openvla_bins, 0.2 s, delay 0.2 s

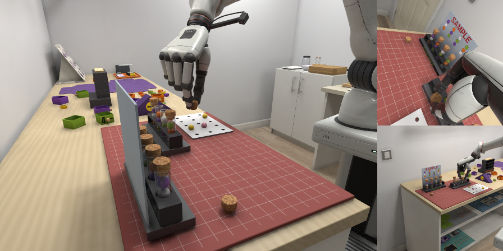R 10 -68 619, 2 94 33, -49 29 -82, 9, tips 21 43 176, 22 84 178, 9 63 90, -14 59 80, -31 59 73. Camera 277, -2 -94 -35

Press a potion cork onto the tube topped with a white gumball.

108 126 125 128 128 128 0 128 128 128 128 128 128 128 128 128 128 128 128 128 128 128
